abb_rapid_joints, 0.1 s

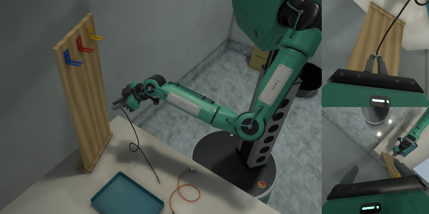R joints 126 26 -102 85 -59 97 -122, 587 -104 724, 0 0 -100, 0 100 0, 110. L joints 39 25 -51 90 23 -51 35, 733 83 295, 71 -33 -62, 34 94 -10, 14. Torso joints 856. Camera 827 993 1163, -22 -68 -70, -96 29 2
T_ROB_R: MoveAbsJ [125.7,25.6,-102.0,85.0,-58.7,97.0,-122.0], vmax, fine, tool0;
T_ROB_R: g_MoveTo 110.0;
T_ROB_L: MoveAbsJ [39.1,24.8,-51.0,90.3,23.1,-50.6,35.0], vmax, fine, tool0;
T_ROB_L: g_MoveTo 14.5;
Set_torso [856.1];

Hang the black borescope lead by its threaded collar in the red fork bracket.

T_ROB_L: MoveAbsJ [40.1,29.1,-49.9,95.2,24.5,-45.2,33.8], vmax, fine, tool0;
T_ROB_L: g_MoveTo 0.0;
